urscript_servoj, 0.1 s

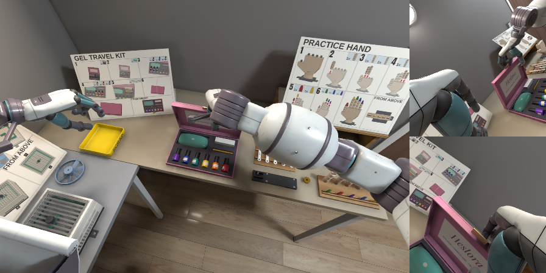R joints 63 27 -75 116 15 -79 64, 608 95 185, 18 5 -98, 94 29 18, 34, tips 23 20 139, 23 96 141, 9 54 93. L joints 107 112 -118 125 128 -21 -60, 441 456 265, 35 -24 -91, -75 51 -42, 19, tips 21 -30 153, 23 -85 155, 8 -54 93. Torso joints 552. Base. Head 13 54. Camera 121 16 742, 57 13 -81, 22 -98 0
servoj([1.0957, 0.4722, -1.3090, 2.0266, 0.2677, -1.3831, 1.1247]) # right
rq_move(182) # right
set_thumb([0.023, 0.020, 0.139]) # right
set_index([0.023, 0.096, 0.141]) # right
set_middle([0.009, 0.054, 0.093]) # right
servoj([1.8740, 1.9465, -2.0646, 2.1748, 2.2404, -0.3579, -1.0558]) # left
rq_move(215) # left
set_thumb([0.021, -0.030, 0.153]) # left
set_index([0.023, -0.085, 0.155]) # left
set_middle([0.008, -0.054, 0.093]) # left
set_torso([0.552])
set_base([0.000, 0.000, 0.0000])
set_head([0.2238, 0.9494])

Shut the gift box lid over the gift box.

servoj([1.0117, 0.4713, -1.3789, 2.0998, 0.0311, -1.3847, 1.2158]) # right
set_thumb([0.023, 0.020, 0.140]) # right
servoj([1.8732, 1.9445, -2.0665, 2.1727, 2.2401, -0.3573, -1.0560]) # left
set_thumb([0.021, -0.031, 0.153]) # left
set_index([0.023, -0.084, 0.155]) # left
set_middle([0.009, -0.055, 0.092]) # left
